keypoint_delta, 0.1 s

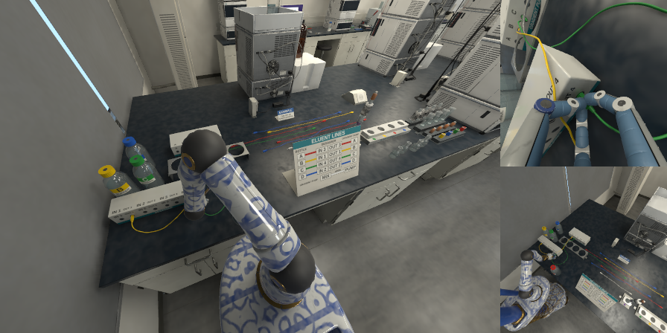R -269 745 439, -27 73 63, 29 68 -67, 1, tips 0 -4 139, 10 3 143, -11 3 143. Base. Camera 795, 0 75 66, 100 0 0

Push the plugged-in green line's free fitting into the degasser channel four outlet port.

R502491496501504497498498503t500493504i494499497m506500497 B500500500
